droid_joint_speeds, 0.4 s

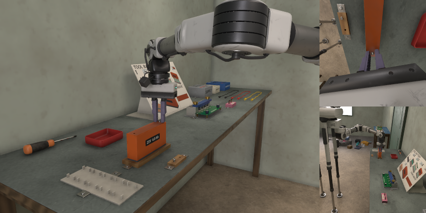R joints -61 98 95 101 83 83 -144, 744 94 106, 0 -1 -100, 97 25 0, 14. Torso joints 637. Base. Camera 318 763 323, 52 -82 -22, -85 -53 -1

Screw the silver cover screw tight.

[0.00, 0.03, 0.02, 0.01, -0.02, -0.03, -0.57, 1.00, 0.000, 0.000, 0.000, 0.000]
